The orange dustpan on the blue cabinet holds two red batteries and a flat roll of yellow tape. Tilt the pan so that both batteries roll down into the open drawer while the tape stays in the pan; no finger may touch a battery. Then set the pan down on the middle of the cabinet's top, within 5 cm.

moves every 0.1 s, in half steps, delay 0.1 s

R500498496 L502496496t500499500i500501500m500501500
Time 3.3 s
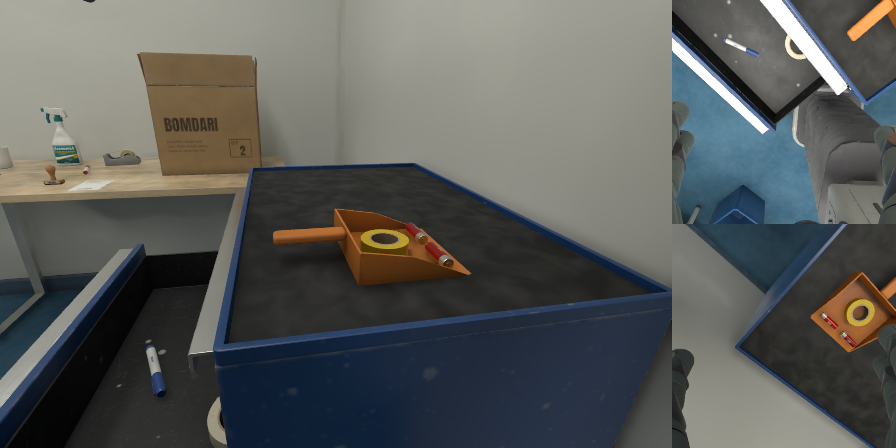C522 R546475315500600500416500555126t500425646i512574647m488574647e557440222 L447474345500600500584500445126t500575645i512426647m488426647e370445298

L503500497500496500500t500494500i500506500m500506500
L508506497500490500500t500488500i500512500m500512500
L515514496499480502500t500488500i500512500m500512500
L524520495497468501500t500490500i500511500m500511500
L532526497497458501500t500493500i500511500m500511500
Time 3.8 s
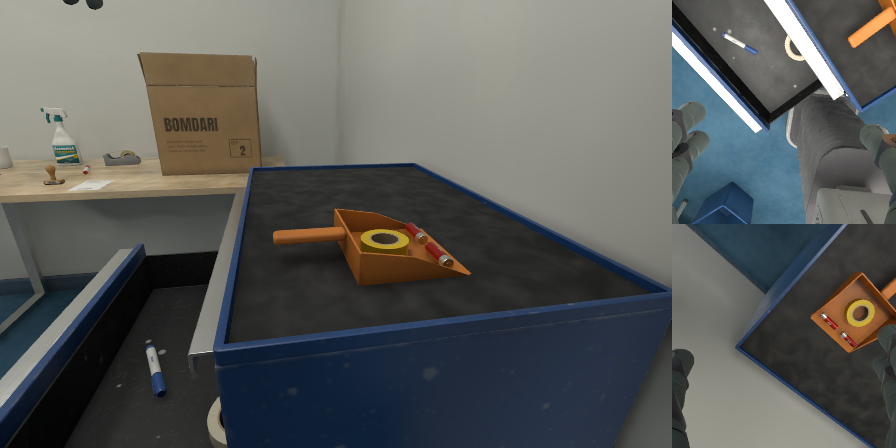C522 R546475315500600500416500555126t500425646i512574647m488574647e557440222 L449477345500600499589500454107t500563646i512438647m488438647e371444298

L538532497497450501500t500495500i500511500m500511500e529496519
L541534496497444501500t500495500i500511500m500511500e528502526
L540530498496444500500t500494500i500511500m500511500e526506529
L540528498496444500500t500493500i500511500m500511500e529504528
L540526498496446498500t500492500i500511500m500511500e526508529
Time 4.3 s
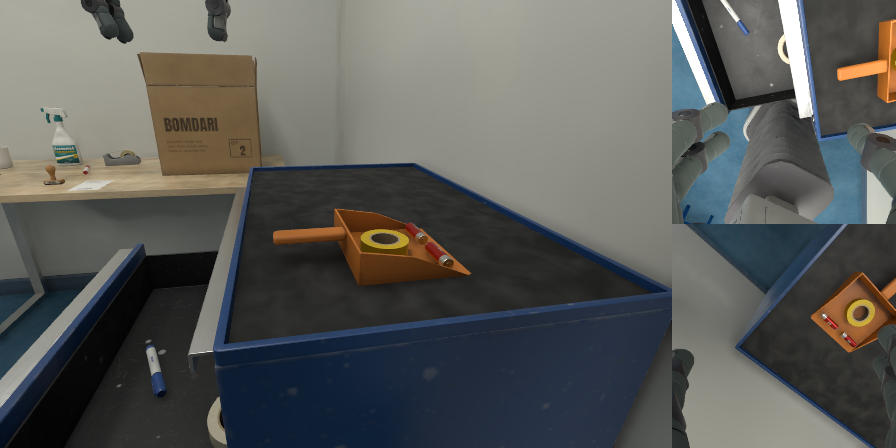C522 R546475315500600500416500555126t500425646i512574647m488574647e557440222 L459486345500600495600500500083t500554646i512454647m488454647e377443301

L541528496496444498500t500491500i500505500m500505500e524516535
L541528496496444498500t500491500i500505500m500505500e522518534
L540528498496444498500t500491500e522514529
L541528496496444498500t500496500i500501500m500501500e522516529
L541530496496444498500t500492499i500509499m500509499e520522533
